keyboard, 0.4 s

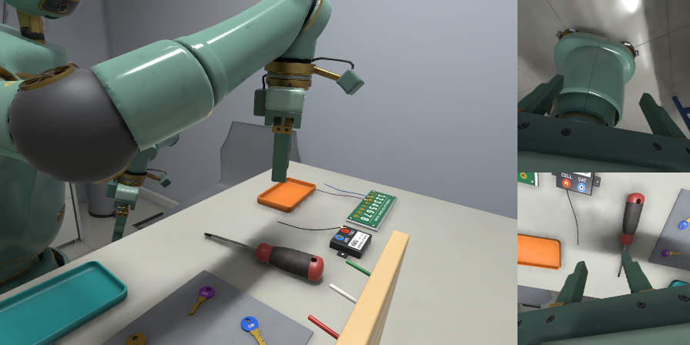R 44 151 433, 1 100 0, -15 0 -99, 50. L -327 414 665, -26 96 -8, 30 0 -95, 110. Camera 1086, 2 35 94, 100 -6 0

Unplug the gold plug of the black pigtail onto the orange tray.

R> f1 L> f14 j1
